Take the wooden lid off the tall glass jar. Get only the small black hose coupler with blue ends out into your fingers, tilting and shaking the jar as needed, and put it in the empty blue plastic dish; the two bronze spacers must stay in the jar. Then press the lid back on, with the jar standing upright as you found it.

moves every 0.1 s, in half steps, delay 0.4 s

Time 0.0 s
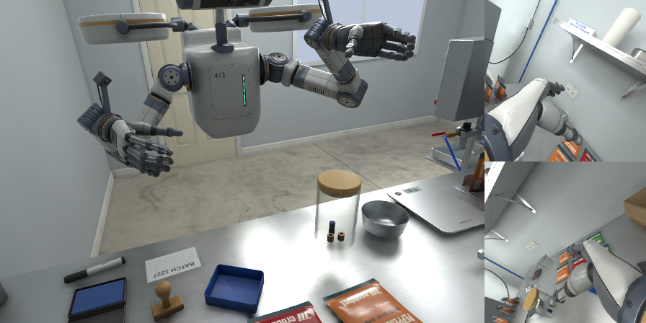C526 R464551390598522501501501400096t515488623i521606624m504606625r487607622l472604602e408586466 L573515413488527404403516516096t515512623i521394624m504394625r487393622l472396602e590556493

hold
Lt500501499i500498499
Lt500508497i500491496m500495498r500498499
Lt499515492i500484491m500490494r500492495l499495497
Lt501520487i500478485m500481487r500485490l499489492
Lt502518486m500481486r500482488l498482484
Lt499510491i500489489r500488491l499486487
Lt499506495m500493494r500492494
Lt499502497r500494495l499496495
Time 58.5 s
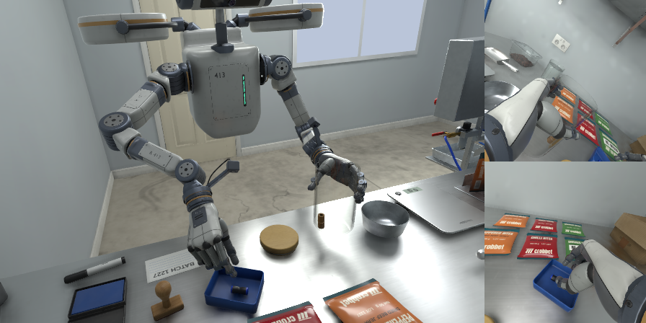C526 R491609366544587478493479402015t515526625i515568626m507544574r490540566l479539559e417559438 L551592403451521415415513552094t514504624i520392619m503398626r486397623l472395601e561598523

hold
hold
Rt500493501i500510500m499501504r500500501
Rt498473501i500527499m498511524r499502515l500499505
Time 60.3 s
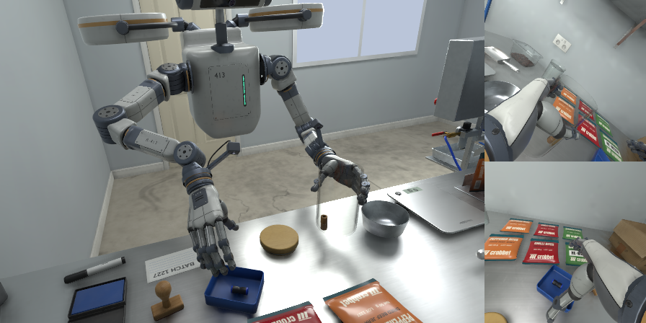C526 R494602370542589482497482402096t515474615i521619617m504619618r488619614l472615595e416554436 L554595403451518415415512552094t514504624i520392619m503398626r486397623l472395601e560598523

R554514575514480511500t500508503i500496501m500499500e535496486 L500516500
R546530559510484507500t501524508i500488504m500494501 L500510500
R537542540506490505500t500503501i500499500m500499500 L500506500
R524542521503496502500t500494498i500504499m500501501l499503497 L500506500502500501500
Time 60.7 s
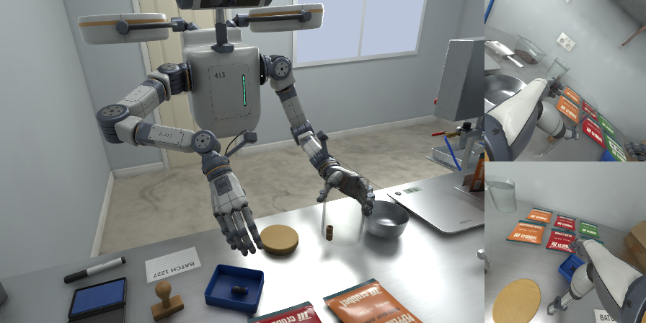C526 R505603386538593496512491401096t515476616i521617617m504618618r488618615l473611597e419553435 L556602403451516414415512551094t513504624i520392619m504398627r487397623l472395601e556600524

R512532507 L502506501
R504516501
hold
hold
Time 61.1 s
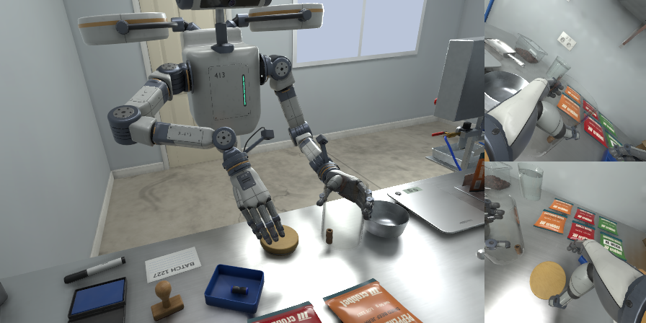C526 R515609400531595508524500403096t516490621i521609620m504614619r488618615l473611597e427555432 L556604403451516414415512551094t514504624i521392619m504398627r487397623l472395601e554600523

R501500498
hold
R502504501 Lt500484502i500503501m500511501r500503501
R505512504 Lt500501500i500500501m500501500r500500501
R506524505 L502504501t500502500i500498498m500498499r500498499l500498499
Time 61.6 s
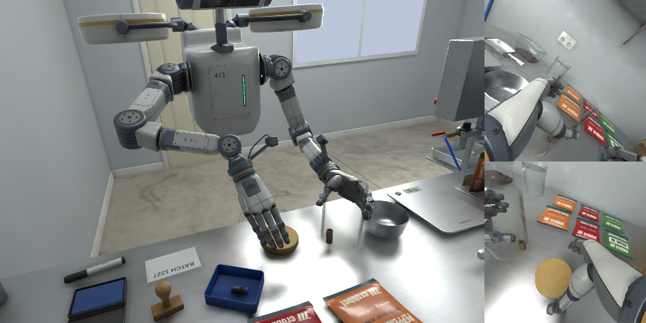C526 R516613401531595508524500403096t515478617i521616618m504617619r488618615l472611597e429557433 L556604403451516414415512551094t515504624i521392619m505398627r488397623l472395601e554600523

R508532506 L502500501t500503500i500496497m500496498r500496497l500495497
R509536504 Lt499508498i500487492m500488493r500488493l500490493
R509532504 L500498500t504520490i500484491m500485491r500490494l500491493
R508524503 Lt502521488i500486493m500489493r500490494
R504516501 Lt497511493i500495498r500494497
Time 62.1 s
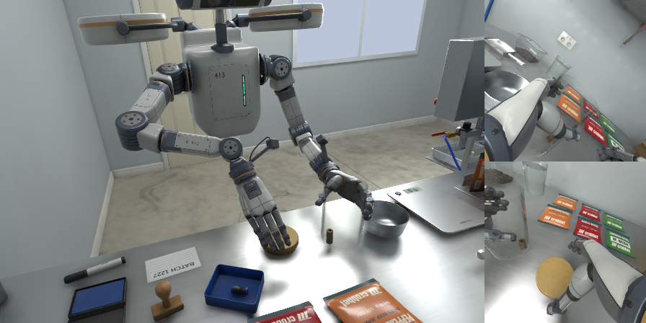C526 R517616401531595508524500403096t515478617i521616618m504617619r488618615l472612597e430559433 L556605403451516414415512551096t515507624i521391619m505396626r488396623l472395601e554600523

R502510501 L500498500t497501499i500502503r500496498
R502504501 Li500506505
Li500507506
hold
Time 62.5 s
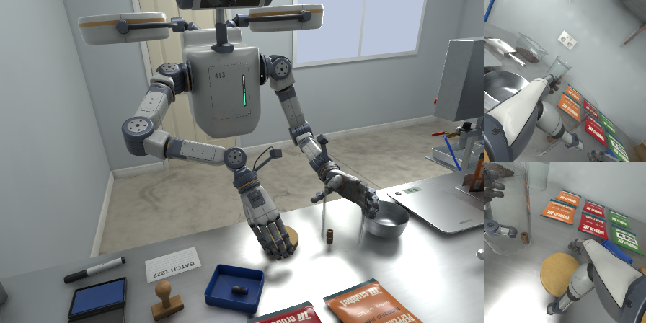C526 R519623402531595508524500403096t515478617i521616618m504617619r488618615l472612597e432563434 L556604403451516414415511551096t518524617i521376610m504382618r488385616l472385594e555600524

hold
hold
hold
L500502500
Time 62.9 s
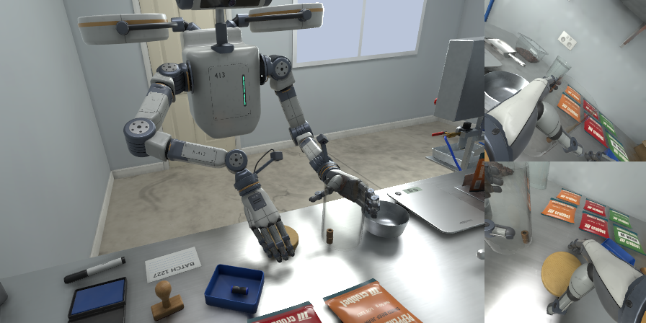C526 R520624402531595508524500403096t515478617i521616618m504617619r488618615l472612597e433564434 L556604404451516414415511551096t515525616i521379614m504381617r488381614l472384593e555600524

hold
hold
hold
Rt500504503i500496503m500494503r500495503l500489507
hold
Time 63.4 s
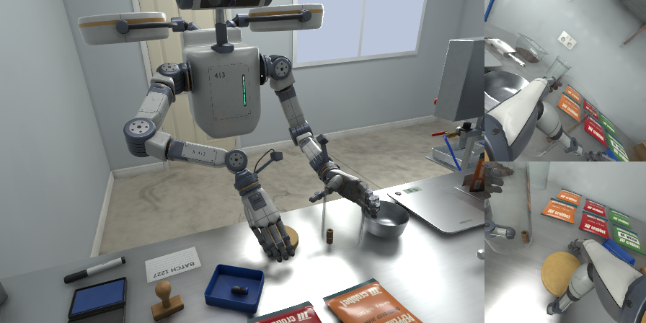C526 R520624402531595508524500403096t515478617i521616618m504617619r488618615l472612597e433564434 L556604403451516414415511551096t515525616i521382617m504381617r488381614l472384593e555600524

Ri500495503m500495503r500495503
Rt500503501i500494504m500496503r500496503l499495503
Rt500506503i500494503m500496502r500496503l499494503
Rt500506503i500494503m500495502r500495503
Ri500494502m500495501r500494502l500496502
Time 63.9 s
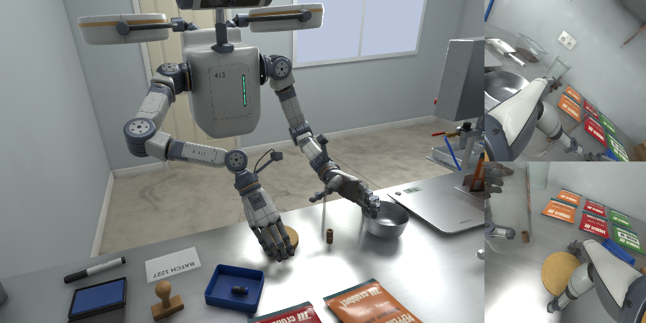C526 R520624402531595508524500403096t515481620i521613621m504611622r488613618l473599605e433564434 L556604403451516414415511551096t515525616i521382617m504381617r488381614l472384593e555600524

Rt500506502m500496501r500494501l501495502
Rt500505502i500497501m500497501r500495500
Ri500494501m500494500r500495500l500495501
Rt500498500i500497501r500495500l500496500
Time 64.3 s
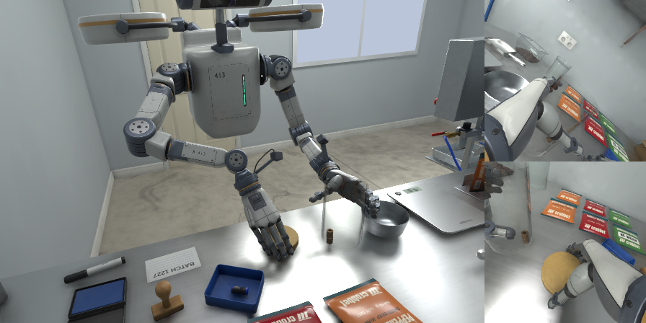C526 R520624402531595508524500403096t515486622i521606624m504607624r488608621l472593608e433564434 L556604403451516414415511551096t515525616i521382617m504381617r488381614l472384593e555600524

Rm500495500r500495500l500497500
Rt500513503i500495501m500499500r500496500l500510497
Rt500527505i500489502m500498501
Rt500536505i500485503m500495501
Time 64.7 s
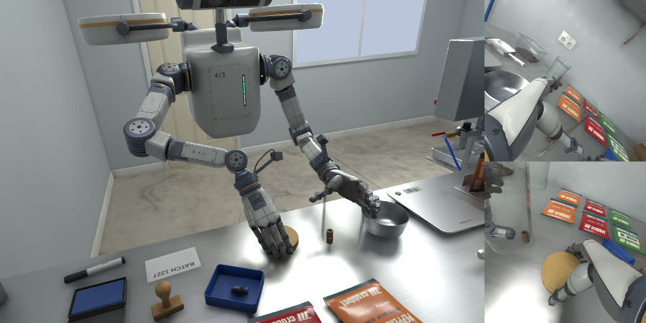C526 R520624402531595508524500403096t515489623i521602625m504602625r488601622l473587610e433563434 L556604404451516414415511551096t515525616i521382617m504381617r488381614l472384593e555600524

Rt500533504i499484503m500492501r500496501
Ri499480502m501489500r500494501 L502498504
Ri499479503 L508490513
L515482526
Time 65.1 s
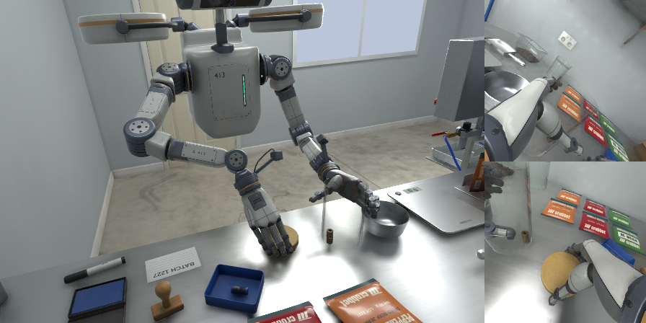C526 R520624402531595508524500403095t515491624i521602625m504602625r488598621l472596607e433563434 L556604404451516414415511551096t515525616i521382617m504381617r488381614l472384593e555600524

L521472538
L525468546
L527466548502500501500
L530458553509500502500e568450553
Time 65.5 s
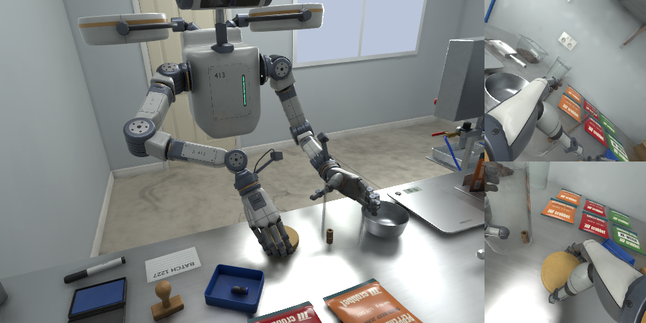C526 R520624402531595508524500403094t516492624i521601625m504601625r488597622l473596606e433563434 L558603406451516414415511551096t515525616i521382617m504381617r488381614l472384593e556600525

Re502494497 L535446564519498502500e594418558
L530446560523498502500
L522456547520498503500
L514474528514500501500
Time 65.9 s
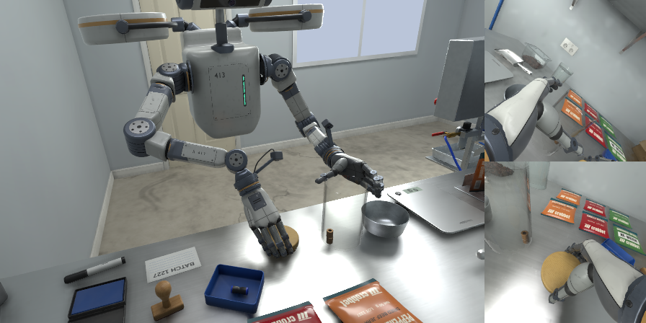C526 R520624402531595508524500403094t516492624i521601625m504601625r488597622l473596606e433563434 L564596416451518414414510551096t515525616i521382617m504381617r488381614l472384593e563595534

L506490512
Rt498531503i499482502m500491501 L503498502502500501500
L500498500
hold
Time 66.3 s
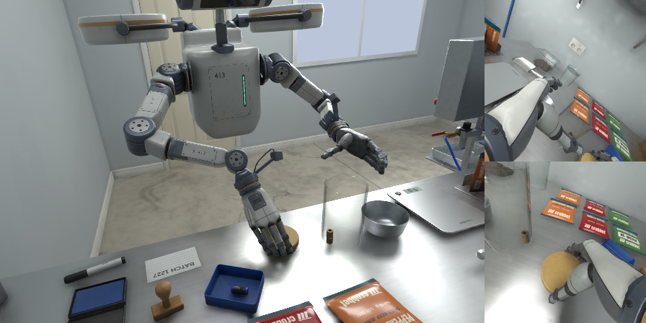C526 R520624402531595508524500403094t516492624i521601625m504601625r488597622l473596606e433563434 L570586427453530417413501550096t515525616i521382617m504381617r488381614l472384593e581577545

hold
R500484500
R500462500
R502430497
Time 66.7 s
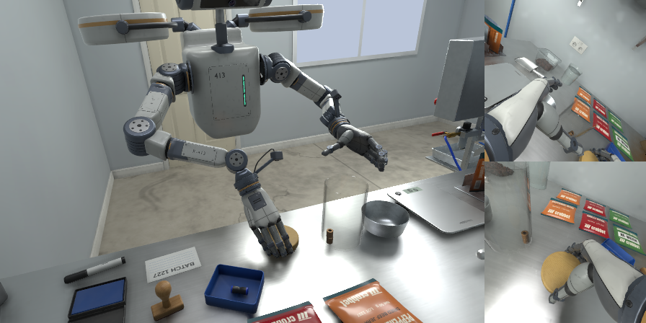C526 R520624402531595508524500403094t515492624i521601625m504602625r487597622l473596606e433563434 L571585428452531418413499550096t515525616i521382617m504381617r488381614l472384593e584573546

R507410498500496500500
R513398500500492500500e499446484
R519396502500490500500e505438484
R523398500500488500500
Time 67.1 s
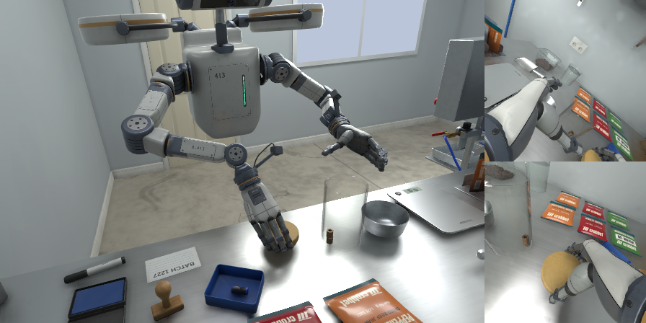C526 R520616402531595508524500403094t515492624i521601625m504602625r487597622l473596606e432559433 L571585428452531418413500550096t515525616i521382617m504381617r488381614l472384593e584573546

R527400498500486500500
R539416492500486500500
R554436485500488500500
R574460475500488500500
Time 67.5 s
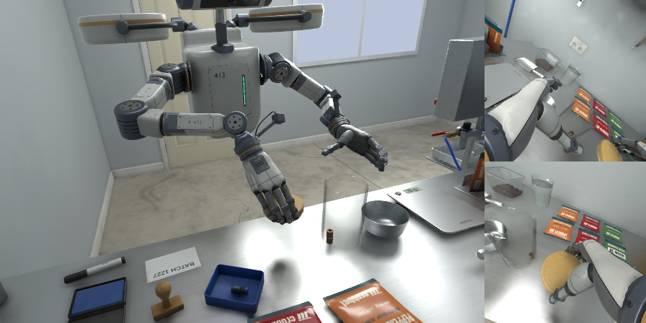C526 R523594402531595510531500405094t515492624i521601625m504602625r487597622l473596606e432547430 L571585428452531418413500550096t515525616i521382617m504381617r488381614l472384593e584573546

R582480467500488500500
R569490472500490500500
R544496481498494499500
R522498491 L500500500
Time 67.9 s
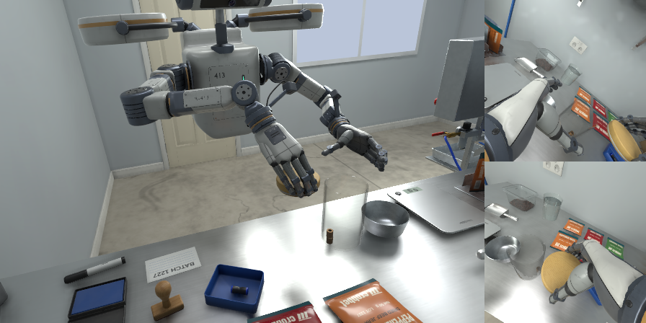C526 R532580400529595513539500408094t515492624i521601625m504602625r487597622l473596606e439541428 L571585428452531418413500550096t515525616i521382617m504381617r488381614l472384593e584573546

R507500498t500530503i499482503m501490501r501496500
hold
hold
R509502504
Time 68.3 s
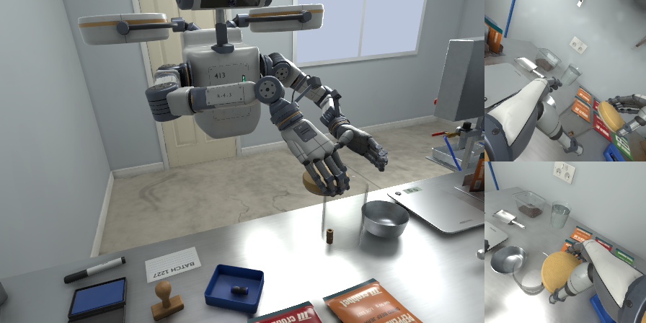C526 R545578395528595515545500411094t515492624i521601625m504602625r487597622l473596606e454540429 L571585428452531418413500550096t515525616i521382617m504381617r488381614l472384593e584573546

R522502514
R536504525e531490506
R546504529r501495501e540494510
R549502532e546498512
